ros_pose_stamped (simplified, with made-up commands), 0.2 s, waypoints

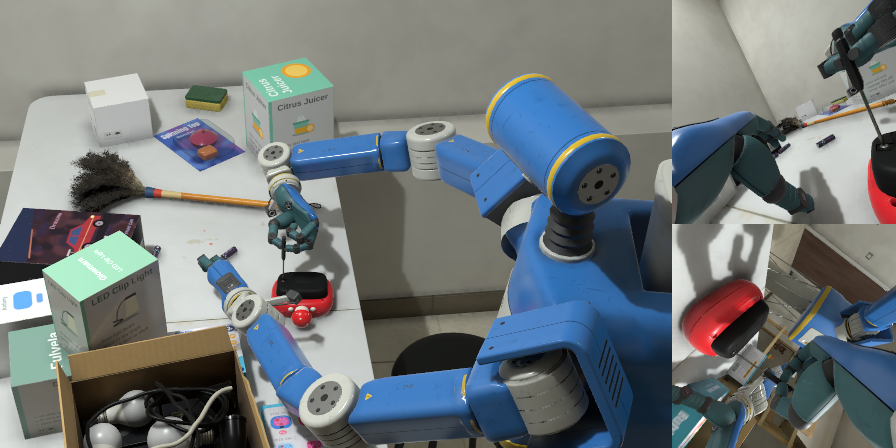R 523 -305 135, 31 94 -15, -95 31 -2, 0, tips 18 37 106, 19 54 108, 7 45 63. L 635 -290 50, 21 -62 -76, -65 49 -58, 85, tips 15 3 124, 21 -97 125, 4 -97 125. Base. Camera 262 1216 1363, 8 -79 -60, -99 -11 0
right_pose: {position: {x: 0.5231, y: -0.3055, z: 0.1353}, orientation: {x: -0.449, y: 0.612, z: 0.376, w: 0.531}}
right_gripper: {position: 0.0000}
right_thumb: {thumb_x: 0.0176, thumb_y: 0.0371, thumb_z: 0.1063}
right_index: {index_x: 0.0189, index_y: 0.0538, index_z: 0.1082}
right_middle: {middle_x: 0.0066, middle_y: 0.0454, middle_z: 0.0631}
left_pose: {position: {x: 0.6347, y: -0.2896, z: 0.0499}, orientation: {x: 0.369, y: -0.862, z: 0.347, w: 0.027}}
left_gripper: {position: 0.0847}
left_thumb: {thumb_x: 0.0152, thumb_y: 0.0031, thumb_z: 0.1243}
left_index: {index_x: 0.0211, index_y: -0.0965, index_z: 0.1254}
left_middle: {middle_x: 0.0042, middle_y: -0.0968, middle_z: 0.1252}
base: {forward: 0.0000, left: 0.0000, turn_left: 0.000}

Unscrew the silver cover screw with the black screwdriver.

right_pose: {position: {x: 0.5230, y: -0.3047, z: 0.1395}, orientation: {x: -0.449, y: 0.612, z: 0.377, w: 0.531}}
right_gripper: {position: 0.0002}
right_thumb: {thumb_x: 0.0196, thumb_y: 0.0451, thumb_z: 0.1032}
right_index: {index_x: 0.0214, index_y: 0.0428, index_z: 0.0992}
right_middle: {middle_x: 0.0066, middle_y: 0.0454, middle_z: 0.0621}
left_pose: {position: {x: 0.6346, y: -0.2893, z: 0.0497}, orientation: {x: 0.369, y: -0.862, z: 0.347, w: 0.027}}
left_gripper: {position: 0.0848}
left_thumb: {thumb_x: 0.0153, thumb_y: 0.0029, thumb_z: 0.1239}
left_index: {index_x: 0.0211, index_y: -0.0967, index_z: 0.1253}
left_middle: {middle_x: 0.0042, middle_y: -0.0970, middle_z: 0.1252}
base: {forward: -0.0001, left: -0.0001, turn_left: 0.000}
